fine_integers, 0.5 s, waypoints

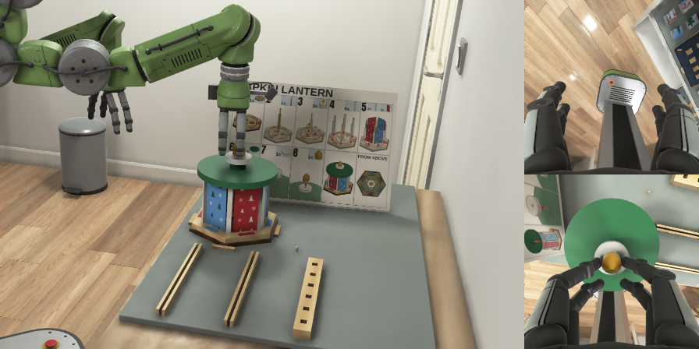R 464 -326 205, 0 0 -100, -45 -89 0, 25, tips 18 -20 147, 18 21 147, -18 20 146, -18 -20 146. L 345 171 123, 0 0 -100, 20 -98 0, 126, tips 18 74 147, 18 -74 147, -18 -74 147, -18 74 147. Base. Camera -129 -1457 657, 48 80 -37, 87 -49 7
46351,-32637,20523,30534,-7341,46,2520,1821,-2024,14650,1842,2095,14660,-1842,2031,14618,-1842,-1966,14642,34546,17098,12341,-31257,-3141,8,12610,1843,7401,14657,1842,-7408,14653,-1842,-7408,14653,-1842,7409,14653,0,0,0

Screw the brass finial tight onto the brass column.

46528,-32428,20518,29818,-9861,14,603,1819,-646,14224,1842,261,14024,-1842,379,14044,-1842,-332,14016,34513,17062,12372,-31291,-3058,-29,12610,1843,7402,14656,1842,-7409,14653,-1842,-7409,14653,-1842,7410,14653,7,2,1
